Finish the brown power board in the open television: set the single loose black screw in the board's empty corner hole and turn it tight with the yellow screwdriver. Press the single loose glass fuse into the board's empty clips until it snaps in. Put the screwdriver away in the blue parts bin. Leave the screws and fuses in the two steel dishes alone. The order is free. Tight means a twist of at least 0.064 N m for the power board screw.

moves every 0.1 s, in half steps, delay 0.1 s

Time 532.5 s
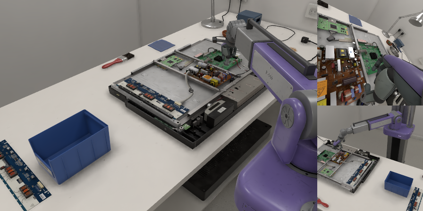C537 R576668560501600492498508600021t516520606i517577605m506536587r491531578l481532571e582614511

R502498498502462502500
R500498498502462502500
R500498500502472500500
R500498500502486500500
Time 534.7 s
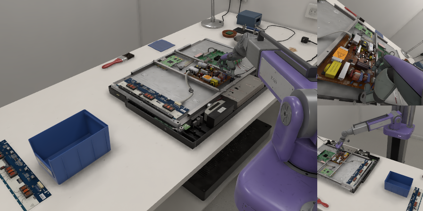C537 R577681555501600497455504589021t516520606i517577605m506536587r491531578l481532571e592625509

R500504500
R500506500
R500508500
R500508500
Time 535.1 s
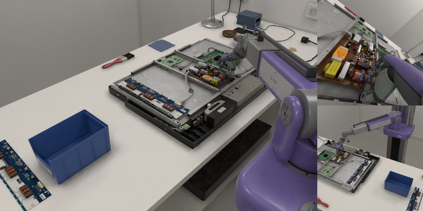C537 R577682555501600497455504589021t516520606i517577605m506536587r491531578l481532571e592627509

R500506500
R500504498
R500502498
hold
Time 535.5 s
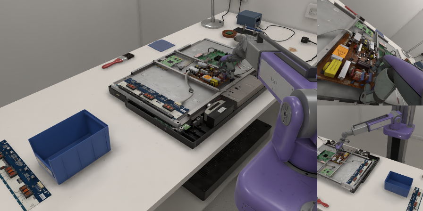C537 R577683555501600497455504589021t516520606i517577605m506536587r491531578l481532571e592628509

hold
hold
hold
hold
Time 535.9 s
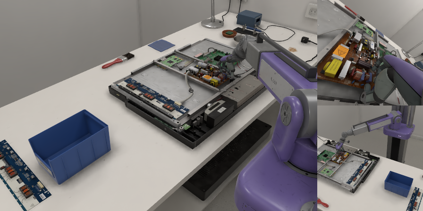C537 R577683555501600497455504589021t516520606i517577605m506536587r491531578l481532571e592628509

hold
R500500498
hold
R500502500
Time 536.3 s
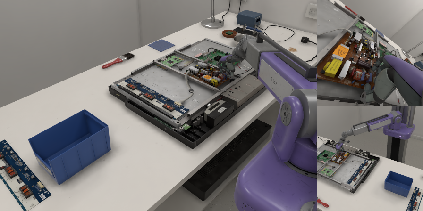C537 R577684555501600497455504589021t516520606i517577605m506536587r491531578l481532571e592628509

hold
R500502498
hold
R500502498
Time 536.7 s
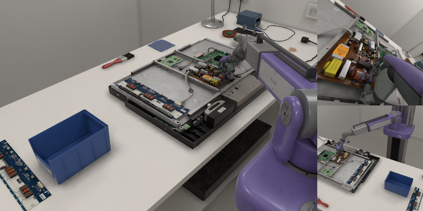C537 R577684555501600497455504589021t516520606i517577605m506536587r491531578l481532571e592628509

hold
R500498498t500499500
hold
R500498500
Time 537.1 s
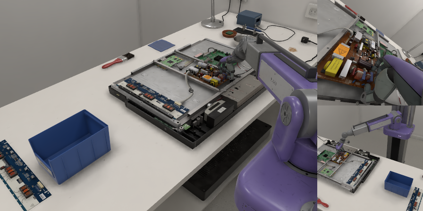C537 R577684555501600497455504589021t516520606i517577605m506536587r491531578l481532571e592628509

Rt501499500
Rt501500500
hold
hold
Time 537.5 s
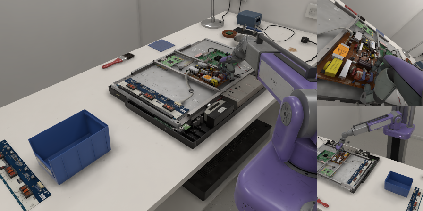C537 R577684555501600497455504589022t516519606i517577605m506536587r491531578l481532571e592628509

hold
hold
hold
hold
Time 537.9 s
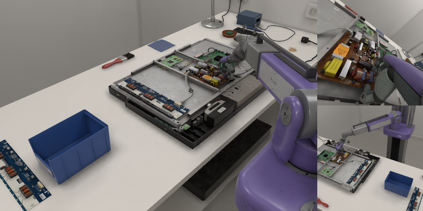C537 R577684555501600497455504589022t516520606i517577605m506536587r491531578l481532571e592628509

hold
hold
hold
hold
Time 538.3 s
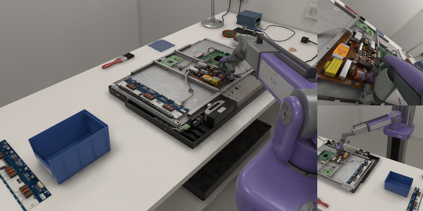C537 R577684555501600497455504589022t516520606i517577605m506536587r491531578l481532571e592628509

hold
hold
hold
hold
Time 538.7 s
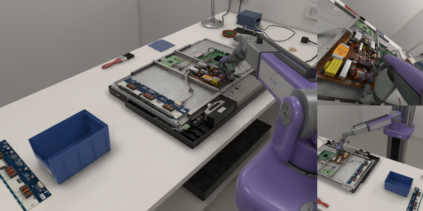C537 R577684555501600497455504589022t516520606i517577605m506536587r491531578l481532571e592628509

hold
R502498498502498498500
Rt500501499
R500500500500498500500
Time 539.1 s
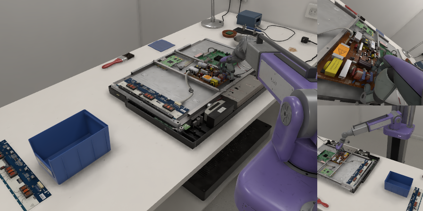C537 R577684555502600497454504589022t517520606i517577605m506536587r491531578l481532571e592628509

R500500500t499500500
R502500500500496500500
hold
R502500498500496500500
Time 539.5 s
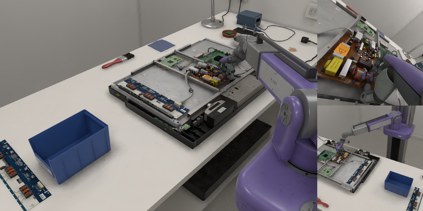C537 R577685555502600497452504588021t516520605i517577605m506536587r491531578l481532571e593629509

Rt501500500
R502500500500498500500
hold
hold
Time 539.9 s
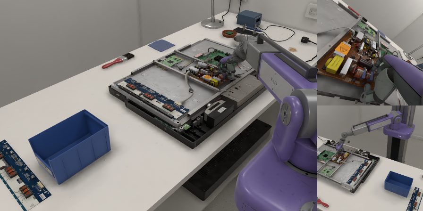C537 R578685555502600497451504587022t517520605i517577605m506536587r491531578l481532571e593629510

R500498498t499500500
hold
hold
hold
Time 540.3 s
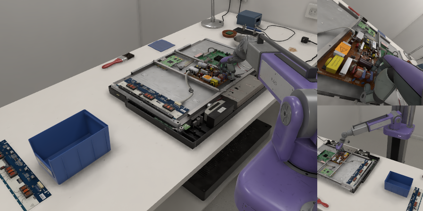C537 R578685555502600497451504587022t516520605i517577605m506536587r491531578l481532571e593629509

hold
hold
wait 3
R500500498
hold
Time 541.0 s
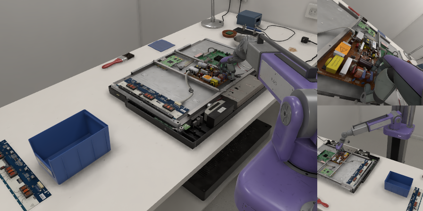C537 R578685555502600497451504587022t516520605i517577605m506536587r491531578l481532571e593629509

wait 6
R502498498
hold
hold
R502500500
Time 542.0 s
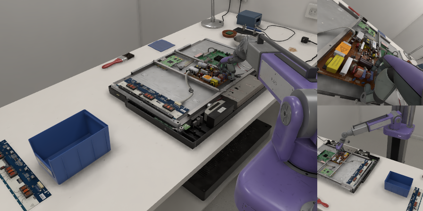C537 R578685555502600497451504587022t516520605i517577606m506536587r491531578l481532571e593629509

Ri500499499
hold
hold
Ri500499500
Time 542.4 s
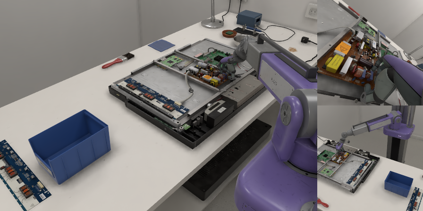C537 R578685555502600497451504587022t516520605i517577605m506536587r491531578l481532571e593629509

Rt501500500
hold
hold
R500498498
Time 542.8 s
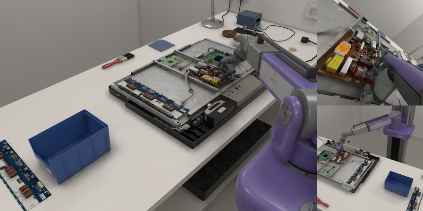C537 R578685555502600497451504587022t517520605i517577605m506536587r491531578l481532571e593629509

Ri500498500
R502498498
hold
R502496498t499500500
